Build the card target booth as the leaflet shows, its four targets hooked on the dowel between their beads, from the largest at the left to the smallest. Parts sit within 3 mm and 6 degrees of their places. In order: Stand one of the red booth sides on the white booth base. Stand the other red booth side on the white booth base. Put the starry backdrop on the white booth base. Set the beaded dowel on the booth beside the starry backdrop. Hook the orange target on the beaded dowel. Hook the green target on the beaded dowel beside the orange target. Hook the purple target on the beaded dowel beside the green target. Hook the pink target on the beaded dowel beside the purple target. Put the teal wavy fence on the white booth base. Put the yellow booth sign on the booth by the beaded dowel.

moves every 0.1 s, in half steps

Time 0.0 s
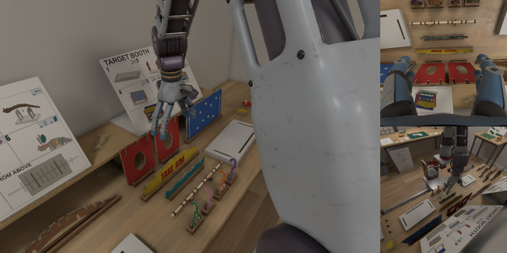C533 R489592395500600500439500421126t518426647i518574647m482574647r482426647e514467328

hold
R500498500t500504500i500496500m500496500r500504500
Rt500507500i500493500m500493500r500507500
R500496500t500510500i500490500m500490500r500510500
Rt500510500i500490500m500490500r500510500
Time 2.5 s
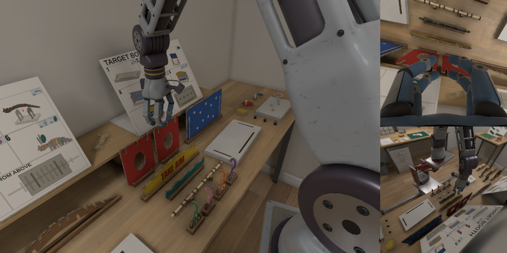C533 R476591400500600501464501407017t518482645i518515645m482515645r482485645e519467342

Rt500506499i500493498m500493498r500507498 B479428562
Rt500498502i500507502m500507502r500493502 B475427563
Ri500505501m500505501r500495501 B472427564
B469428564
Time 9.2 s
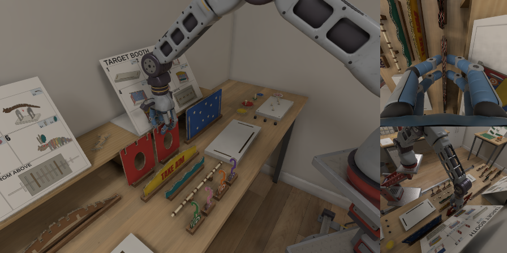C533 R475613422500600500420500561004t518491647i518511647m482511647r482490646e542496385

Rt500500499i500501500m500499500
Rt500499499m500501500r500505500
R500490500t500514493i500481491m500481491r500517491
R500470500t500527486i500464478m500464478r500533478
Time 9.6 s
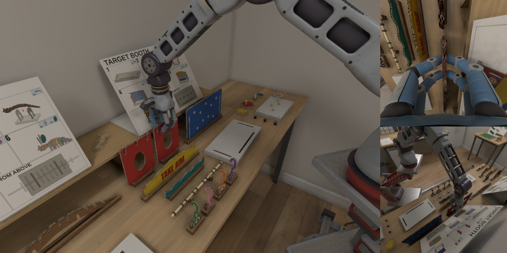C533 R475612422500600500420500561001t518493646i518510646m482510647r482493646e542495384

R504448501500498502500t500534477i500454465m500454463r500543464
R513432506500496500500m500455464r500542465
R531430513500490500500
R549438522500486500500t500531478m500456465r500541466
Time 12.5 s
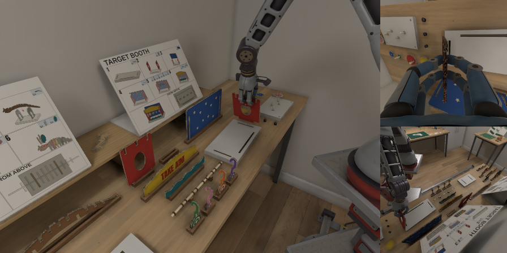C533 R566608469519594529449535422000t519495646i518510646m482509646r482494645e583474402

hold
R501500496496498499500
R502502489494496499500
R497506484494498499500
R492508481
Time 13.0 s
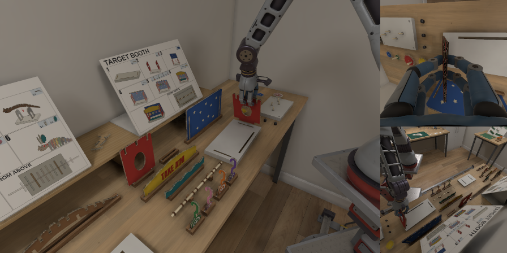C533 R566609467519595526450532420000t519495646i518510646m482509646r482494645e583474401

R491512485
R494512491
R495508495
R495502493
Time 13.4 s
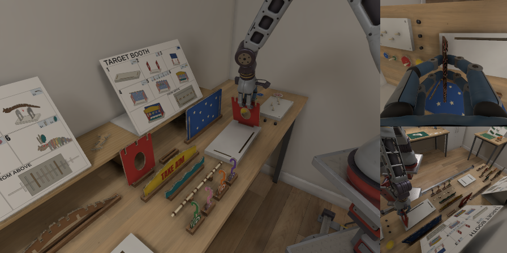C533 R565611465519595526450532420000t519495646i518510646m482509646r482494645e582474402

R497500492
hold
R503500506494500503500t500532477i500455464r500540469
R509498515489500508500
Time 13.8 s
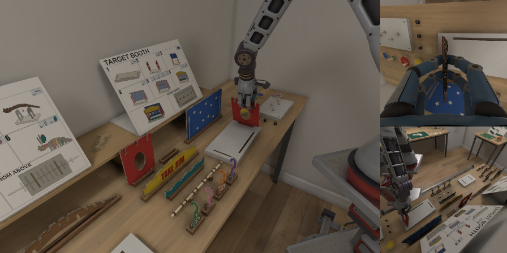C533 R565611464519595525450531419000t519495645i518510646m482509646r482494645e582474401

R519496527480500514500
R525496536475500517500
R526500544471500519500
R524506542471500519500
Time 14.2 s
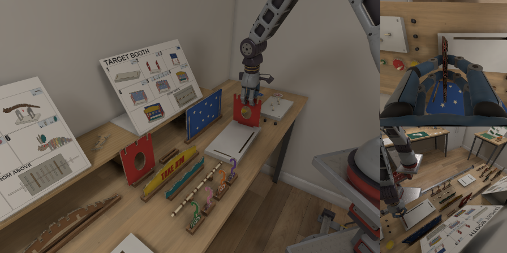C533 R569610470509599510447513416000t519495645i518510646m482509646r482494645e589476408

R520512533476500514500
R514514522484500511500
R506510511
hold
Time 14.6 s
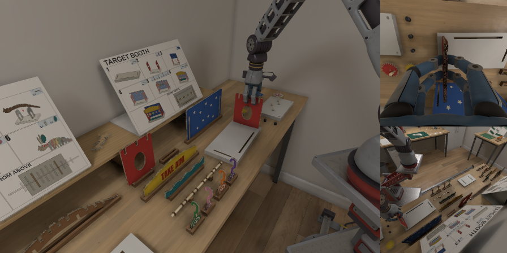C533 R572612475500600497447498415000t519495645i518510646m482509646r482494645e593481415

R500502500500500500500
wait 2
Rt500517490i500473485m500474486r500523487
Rt500501500i500499500m500499500r500501500
R500500500t500499500i500501500m500501500r500499500
hold
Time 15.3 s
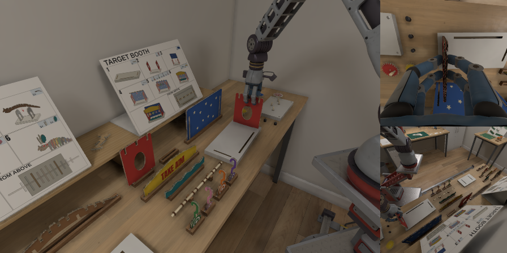C533 R572612475500600497447498415004t519493646i518513647m482512647r482492646e593481415

Rt500500499
R498498498t500500499i500500499m500500499r500500499
R498480500t500495500i500504500m500504500r500496500
R498458500t500490500i500508500m500508500r500490500
R496440499t500490501
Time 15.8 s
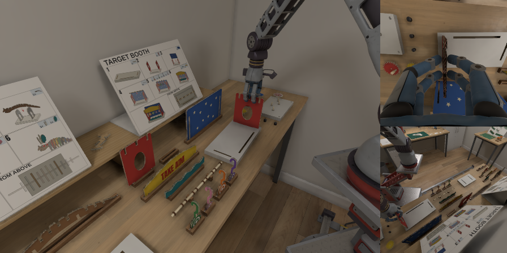C533 R572608475500600497447498415012t519488646i518516646m482515646r482488646e594479413

R486440490t500494501i500503500m500503500r500494501
R467454475500504500500i500499500
R450474458500512500500
R428490442500522500500
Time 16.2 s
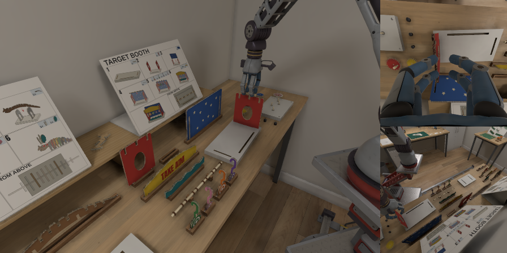C533 R566599470500600498444498417021t519482647i518518646m482518646r482482647e592474406

R418496431502532500500
R411498427500540500500
R411500425500542500500
R409500427500544500500
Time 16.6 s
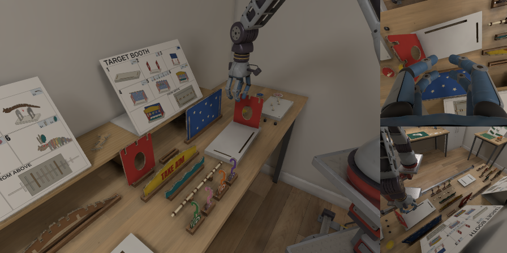C533 R549598456500600499425499434020t519482647i518518646m482518646r482482647e584471398

R409500425500544500500
R411500427498544500500
R411502425498544500500
R411502427500544500500
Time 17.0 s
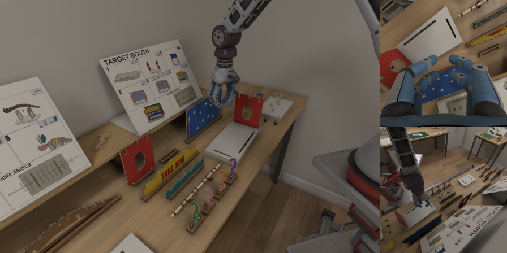C533 R530598442500600499408499460020t519482647i518518646m482518646r482482647e575471391

R411500425500544500500
R411500427500544502500
R409502427500544502500
R409502427500544500500
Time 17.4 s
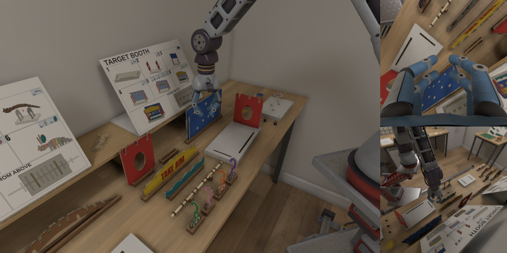C533 R512599427499600500401499489020t519482647i518518646m482518646r482482647e566472384

R411500427498544500500
R411500427498544500500
R411500427500544502500
R409500425500544500500
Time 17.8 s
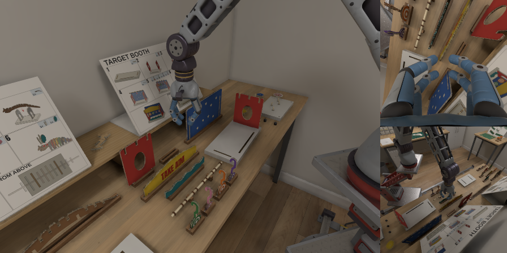C533 R494599412500600500402500520020t519482647i518518646m482518646r482482647e557475376

R411500425500544500500
R409502427500542500500
R411500427500540502500
R412500429500534500500
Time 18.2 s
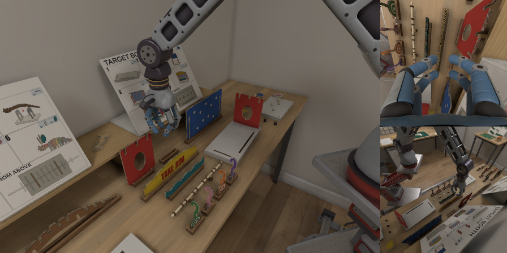C533 R476599397500600500412499547020t519482647i518518646m482518646r482482647e547481369

R419500433500530500500
R433502447500520500500
R453500464498510500500
R476500480
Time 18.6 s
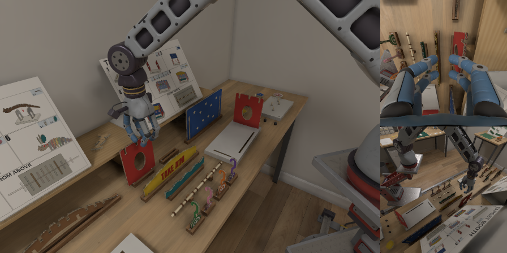C533 R462599386500600500420500560020t519482647i518518646m482518646r482482647e540487364

hold
hold
hold
hold
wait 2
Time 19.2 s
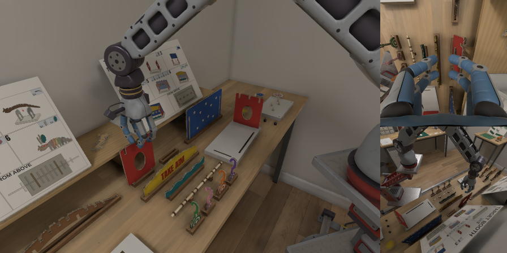C533 R461599385500600500420500560020t519482647i518518646m482518646r482482647e539488363

R482506513
R464512527
R453522535
R457526532
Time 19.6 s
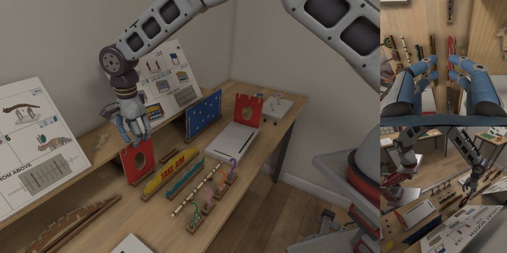C533 R456601390500600500420501560020t519482647i518518646m482518646r482482647e535494366

R471540521
R488550510t500502500i500499500m500499500r500502500
R496552503t500505500i500496500m500496500r500505500
R498546500t500505500r500505500
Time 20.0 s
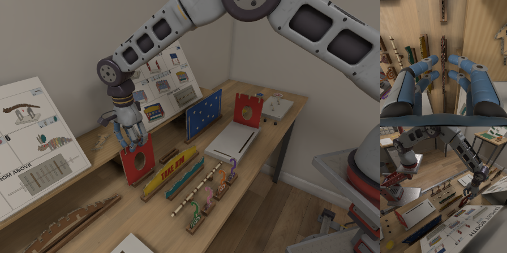C533 R452610393500600500420501560017t519484647i518517646m482517646r482483647e531502368

R500528500t500505500i500496500m500496500r500505500
Rt500505500i500496500m500496500r500505500
R500500500t500505500i500496500m500496500r500505500
Rt500505500i500495500m500496500r500505500
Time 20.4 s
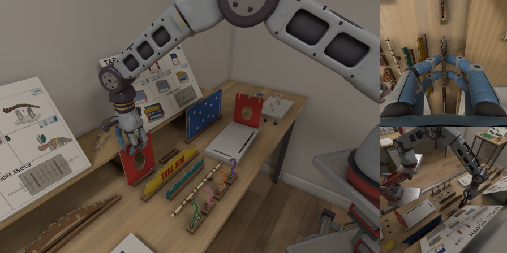C533 R452613393500600500420500560006t519490647i518512646m482512646r482489647e530504368

Rt500505500i500495500m500495500r500505500
Rt500501500i500499500m500499500r500501500
Rt500513493i500481490m500482491r500519490
R500490500t500525484i500464477m500465478r500535476
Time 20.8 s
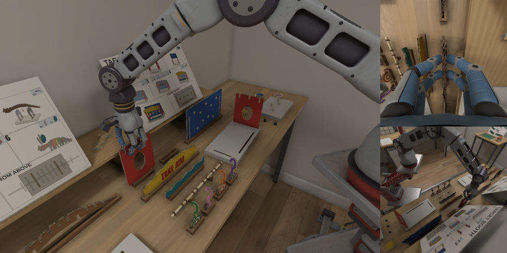C533 R452613393500600500420500560002t519492647i518511647m482510647r482492647e530503368

R500466500t500533476i500455464m500456465r500544463
R505440503500494500500i500456465m500457466r500543465
R516422509500482500500t500531478r500542466
R538422521500468500500m500458467
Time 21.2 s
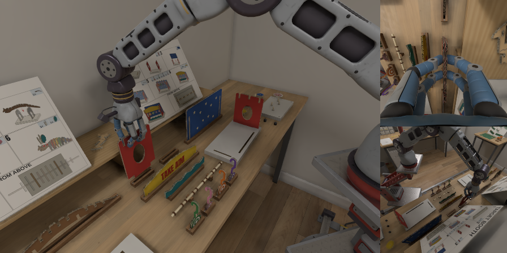C533 R453603393500600500417500556000t519494646i518510646m482509645r482493645e533498368

R561432534500452502500
R583450544501446504500
R598464547503446506500
R609474551503452508500
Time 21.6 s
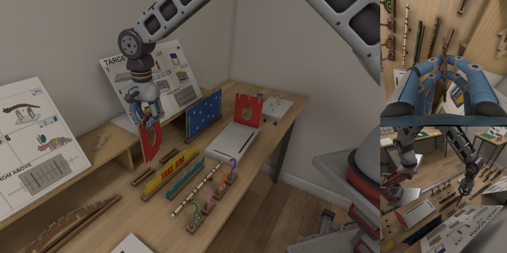C533 R468592401497600500403497524000t519494646i518510646m482509645r482493645e546483370

R611480551501454508500
R611484551499458508500
R611486549499460508500
R611490549499460508500
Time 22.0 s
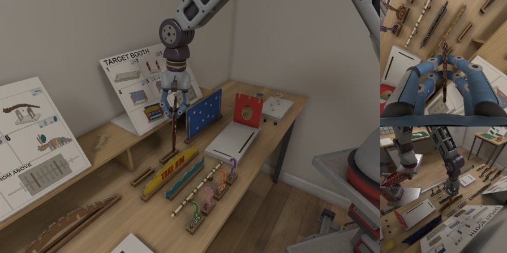C533 R490589411491600499401491495000t519494646i518510646m482509645r482493645e562470374

R611494549499456508500
R612506547498452511500
R614518544496450511500
R609532541494446511500
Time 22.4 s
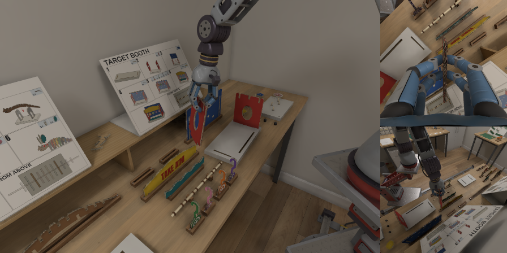C533 R513590420484599494408483464000t519494646i518510646m482509645r482493645e576464379

R604546536492442514500
R599560531490438514500
R592570524488438512500
R574568517488446510500
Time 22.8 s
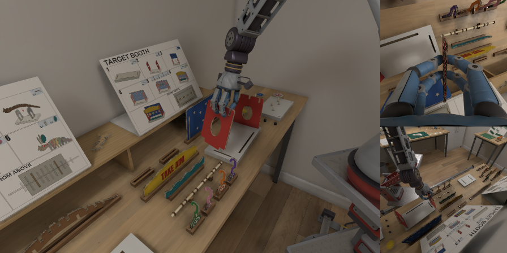C533 R533601426480596480432472432000t519494646i518510646m482509645r482493645e581468391

R555554510491458508500
R532534506495474505500
R515516503498488502500
R502504502500496500500
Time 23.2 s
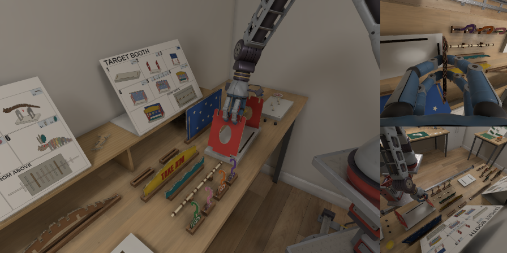C533 R541609427481594471448466422000t519494646i518510646m482509645r482493645e582473399

hold
hold
hold
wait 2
R504506513498498500500
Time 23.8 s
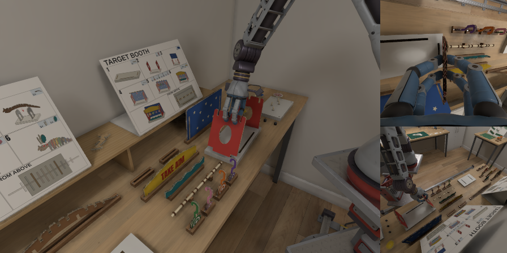C533 R541609427482594471448466421000t519494646i518510646m482509645r482493645e582473399

R509512525496496501500
R509514525
R504510513
R503508506
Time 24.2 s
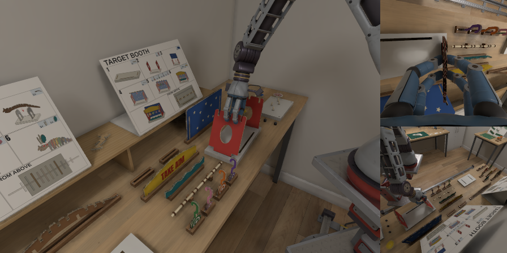C533 R542611431482593469450464421000t519494646i518510646m482509645r482493645e582476403

R503504506t500530479i500456464r500542467
R503500506
hold
R497500496506500497500
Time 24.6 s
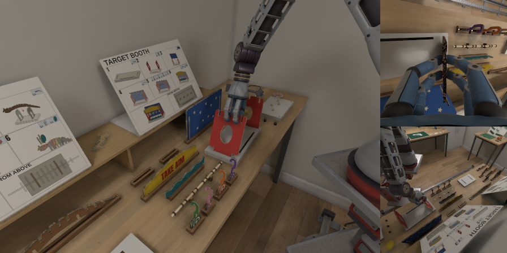C533 R543611432482593469450464421000t519494646i518510646m482509645r482493645e582476404

R492498487511500494500
R483496473518500489500
R477496462525500483500
R474498456529500481500
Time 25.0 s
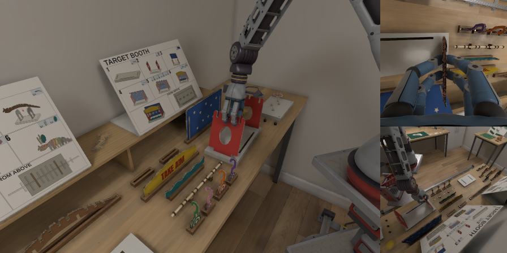C533 R540611428489597480448477418000t519494646i518510646m482509645r482493645e579472396

R474504458529500481500
R480510467523500484500
R486514476516500489500
R492510489
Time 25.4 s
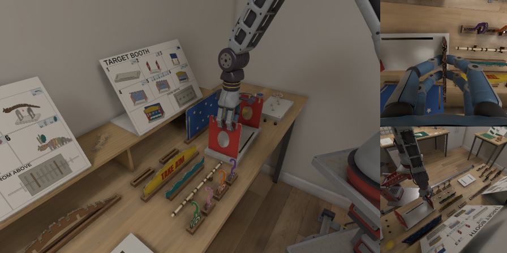C533 R536612421500600497447497415000t519494646i518510646m482509645r482493645e572470387

hold
R500504500500500500500
hold
hold
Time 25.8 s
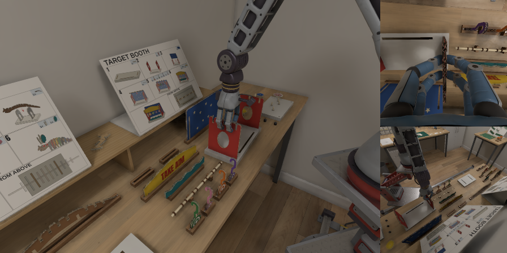C533 R536612421500600498447498415000t519493646i518510646m482509645r482493646e572470387

R500502500t500516491i500474486m500476487r500524487
Rt500499500i500499500m500499500r500501500
Ri500501500m500501500r500500501
Rr500500499
Rt500500499r500500499
R500498502i500500499m500500499r500500499
R500478502t500495500i500504500m500504500r500496500
